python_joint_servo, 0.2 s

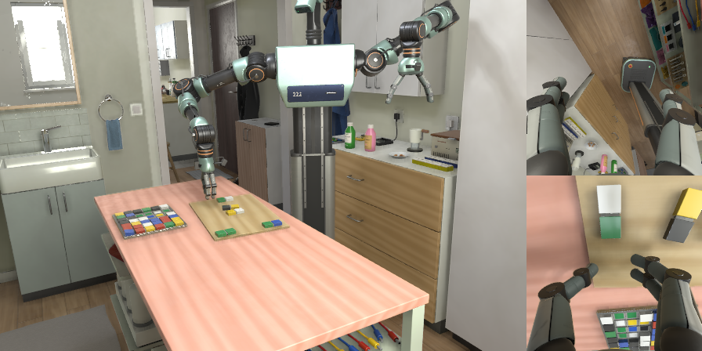R joints -34 73 117 59 -68 3, 307 -437 52, -1 -1 -100, 91 41 -1, 46, tips 0 -32 145, 12 31 146, -12 31 147. L joints 12 121 139 -60 77 -48, 314 326 392, 0 0 -100, 0 -100 0, 126, tips 0 75 145, 12 -74 147, -12 -74 147. Torso joints 820. Base. Camera 1963 -128 564, -96 -5 -26, -4 100 -4
right.servo_j([-0.591, 1.273, 2.034, 1.033, -1.180, 0.057])
right.gripper.move(0.046)
right.move_thumb(0.000, -0.032, 0.145)
right.move_index(0.012, 0.031, 0.146)
right.move_middle(-0.012, 0.031, 0.147)
left.servo_j([0.217, 2.110, 2.423, -1.040, 1.336, -0.845])
left.gripper.move(0.126)
left.move_thumb(0.000, 0.075, 0.145)
left.move_index(0.012, -0.074, 0.147)
left.move_middle(-0.012, -0.074, 0.147)
torso.move(0.820)
base.move(0.000, 0.000, 0.000)

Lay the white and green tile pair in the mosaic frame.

right.servo_j([-0.586, 1.077, 2.160, 0.855, -1.334, 0.123])
right.move_index(0.012, 0.030, 0.146)
right.move_middle(-0.012, 0.031, 0.146)
left.servo_j([0.219, 2.107, 2.423, -1.040, 1.338, -0.843])
